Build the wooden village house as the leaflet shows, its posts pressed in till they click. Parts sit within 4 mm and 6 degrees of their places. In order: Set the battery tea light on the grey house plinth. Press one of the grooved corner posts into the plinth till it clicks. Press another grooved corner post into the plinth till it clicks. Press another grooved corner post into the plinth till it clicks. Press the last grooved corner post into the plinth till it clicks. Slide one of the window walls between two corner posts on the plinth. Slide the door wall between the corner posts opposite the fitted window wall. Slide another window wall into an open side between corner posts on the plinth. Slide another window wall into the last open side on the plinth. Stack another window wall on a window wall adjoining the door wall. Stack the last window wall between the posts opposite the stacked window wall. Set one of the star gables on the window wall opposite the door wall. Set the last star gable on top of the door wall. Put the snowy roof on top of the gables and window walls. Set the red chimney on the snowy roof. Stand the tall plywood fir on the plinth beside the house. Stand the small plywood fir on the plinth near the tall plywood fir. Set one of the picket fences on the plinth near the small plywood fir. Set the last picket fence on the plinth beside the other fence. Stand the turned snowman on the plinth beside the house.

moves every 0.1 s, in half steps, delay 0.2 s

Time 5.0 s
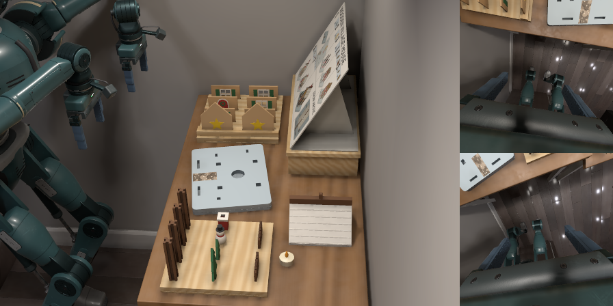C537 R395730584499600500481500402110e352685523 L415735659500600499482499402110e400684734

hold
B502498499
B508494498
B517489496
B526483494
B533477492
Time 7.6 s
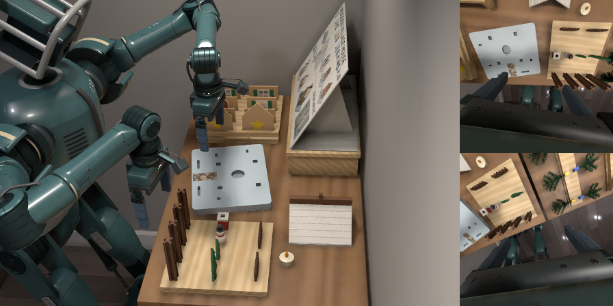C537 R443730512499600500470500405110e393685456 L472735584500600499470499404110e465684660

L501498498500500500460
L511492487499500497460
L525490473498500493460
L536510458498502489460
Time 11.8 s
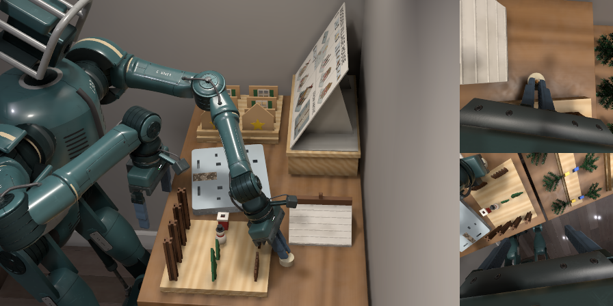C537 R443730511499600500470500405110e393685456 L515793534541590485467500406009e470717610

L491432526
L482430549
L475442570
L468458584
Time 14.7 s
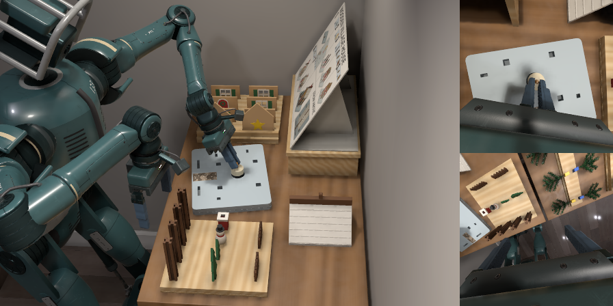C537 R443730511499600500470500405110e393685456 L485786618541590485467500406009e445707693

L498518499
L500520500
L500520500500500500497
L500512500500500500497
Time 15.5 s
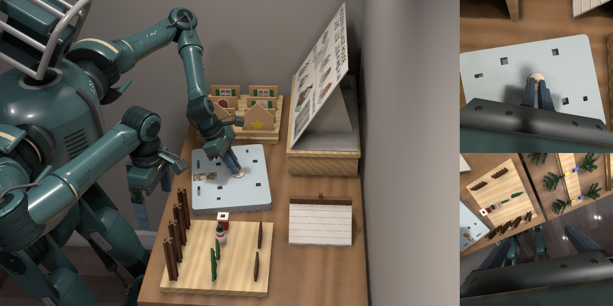C537 R443730511499600500470500405110e393685456 L485791618542589485467500406008e446709692

hold
L499506502501500503528
hold
L500504500
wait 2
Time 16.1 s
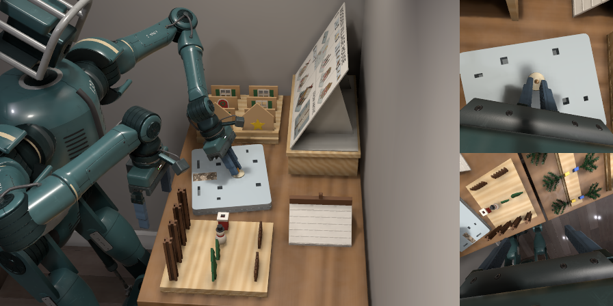C537 R443730511499600500470500405110e393685456 L485791618542590485466500406019e446709692

hold
L499486497
L498462495
L492440487501498503500
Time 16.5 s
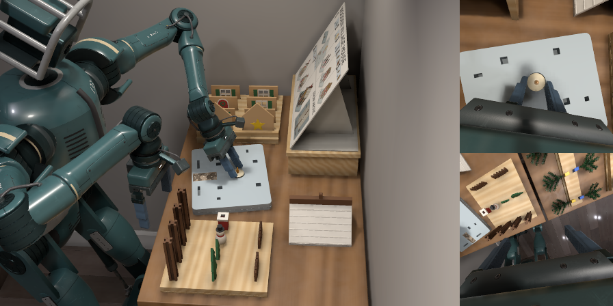C537 R443730511499600500470500405110e393685456 L485792618541590486467500406036e447709692

L483432470502496505500
L472434454505494510500
L463442442505492515500
L457448436505492517500
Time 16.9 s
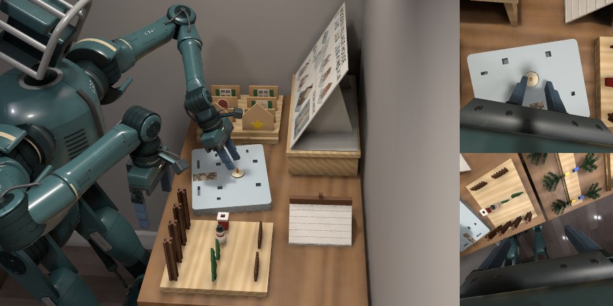C537 R443730511499600500470500405110e393685456 L484782616540591486468500405036e447706692

L455454431505490517500
L454458426505490517500
L452462421504490518500
L452466421504490518500
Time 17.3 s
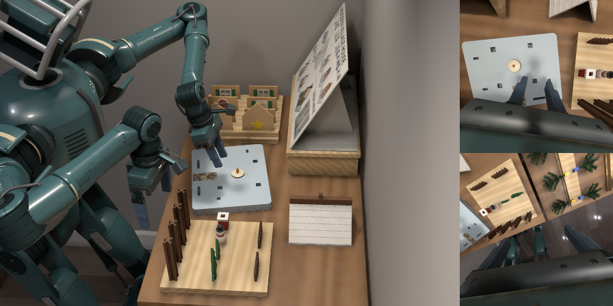C537 R443730511499600500470500405110e393685456 L474769601530595492474500403036e458699679

L451468423504490518500e536468407
L451470423504490518500e528474404
L453472424502490518500e521480412
L455480429502492518500e515490418
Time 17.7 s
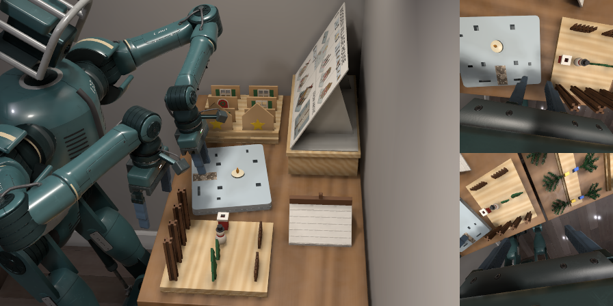C537 R443730511499600500470500405110e393685456 L463761584517599497481500402036e468692658

L460488435501492515500e510496425
L466502445500494513500e508504443
L479514465499496508500
L491518484501498504500
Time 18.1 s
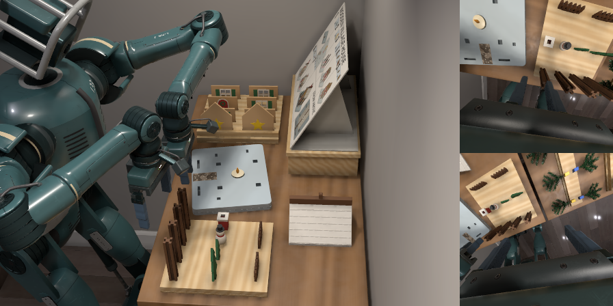C537 R443730511499600500470500405110e393685456 L453756568504600500488501401036e472689640

hold
hold
hold
hold
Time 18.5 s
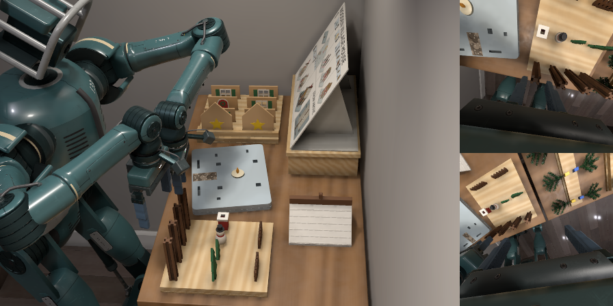C537 R443730511499600500470500405110e393685456 L450759563500600501490501401036e472691634

L499520502
L499540504498500499500
L499552502
L500552500
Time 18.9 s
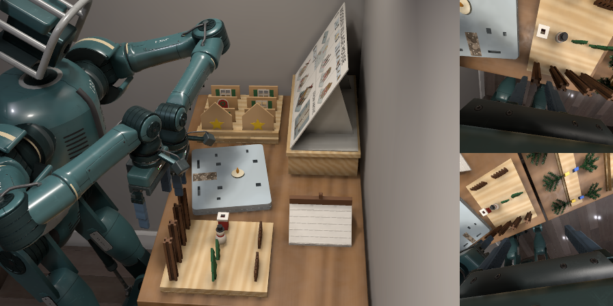C537 R443730511499600500470500405110e393685456 L450762564500600500490500401036e472692634

L500544500
L500532500
L500516500
L500506500
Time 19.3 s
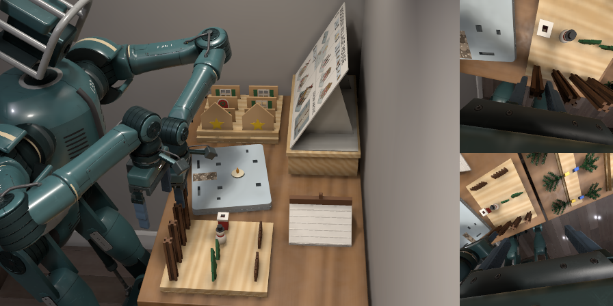C537 R443730511499600500470500405110e393685456 L450772564501600500490500401036e474698633

hold
hold
L500500500499500502464
hold
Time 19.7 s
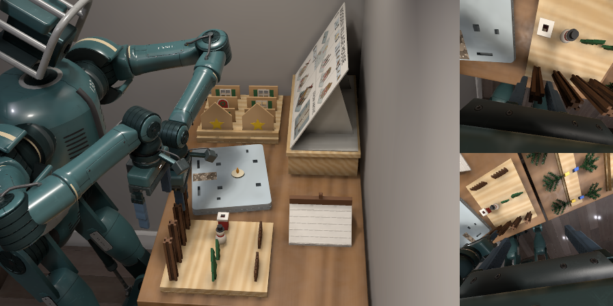C537 R443730511499600500470500405110e393685456 L450773564501600500490500400036e474699633

hold
hold
hold
hold
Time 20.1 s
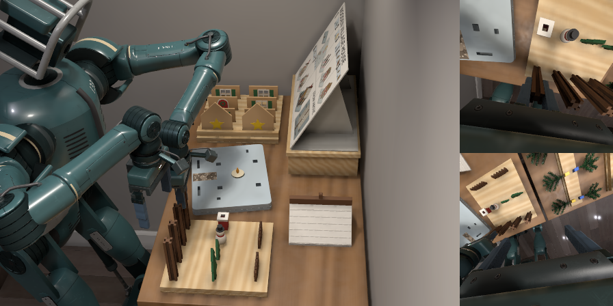C537 R443730511499600500470500405110e393685456 L450773564500600499490499400020e474699633

L500496500
L500474500
L503450503
L516438521501498498500
L527440542
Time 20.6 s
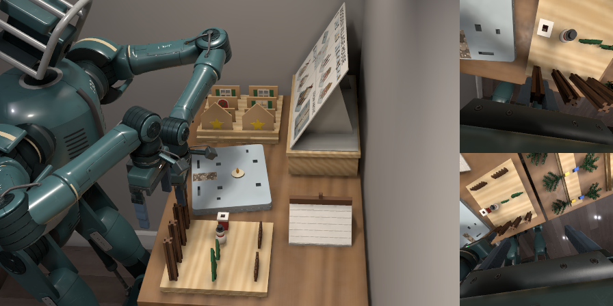C537 R443730511499600500470500405110e393685456 L450770564500600499490499401019e474698634

L540450559500496500500
L548466568500494500500e481484582
L550478573502494501500e478492586
L551484576502494501500e474500584
